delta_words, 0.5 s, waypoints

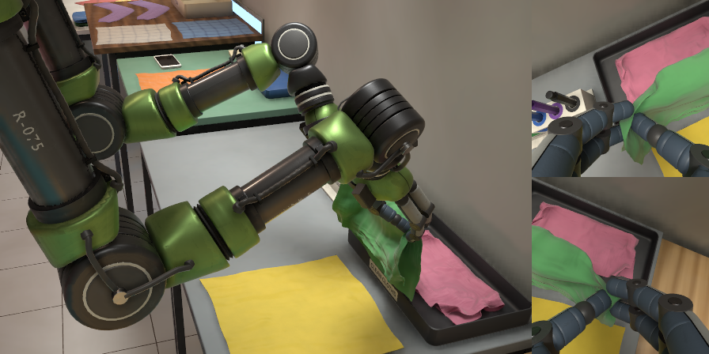R 214 466 744, 55 82 16, 61 -27 -74, 0, tips 0 -16 143, 12 -4 144, -12 -3 145. L 161 467 930, 55 82 17, -12 28 -95, 0, tips 0 17 143, 12 3 145, -12 2 145. Base. Camera 634, 0 46 89, 100 0 0

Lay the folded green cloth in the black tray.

R right 88 down 93 away 12 tipnear 3 ccw 2 tipleft 5t500507497i500496498m500495498 L right 89 down 94 away 12 tipnear 1 cw 1 tipleft 6t500493497i500506497m500506497 B500500500
